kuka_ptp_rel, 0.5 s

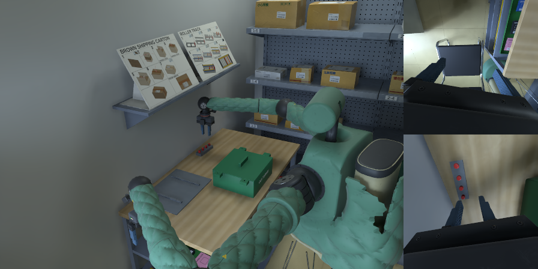R joints 87 34 -86 68 87 -92 112, 982 -263 158, -1 0 -100, -98 -21 1, 37. L joints 60 104 -58 126 97 -88 24, 474 606 223, 0 0 -100, 0 -100 0, 110. Torso joints 630. Base. Camera -370 1120 1103, 64 -63 -44, -72 -69 -5

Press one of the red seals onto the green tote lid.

R: PTP_REL {A1 -3.56, A2 -2.80, A3 0.05, A4 -6.55, A5 -1.97, A6 3.45, A7 -3.72}
L: PTP_REL {A1 0.06, A2 0.13, A3 0.05, A4 0.13, A5 0.07, A6 -0.01, A7 0.02}
